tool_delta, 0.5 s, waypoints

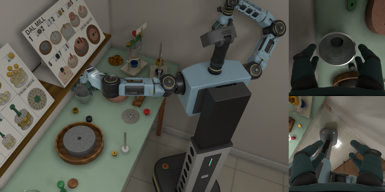R 485 965 1393, 0 100 0, 93 0 36, 65, tips 19 -41 131, 19 41 131, -19 40 131, -19 -41 131. L -316 1285 1223, 0 100 -1, 97 0 -23, 103, tips 19 60 132, 19 -59 133, -19 -59 133, -19 59 133. Base. Camera 1386, 3 73 68, 100 -4 0

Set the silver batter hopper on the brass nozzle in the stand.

R500500500500500500501t500500500i500500500m500500500r500501500 L500500517500500500446t500471501i500543499m500543499r500457499 B500500500
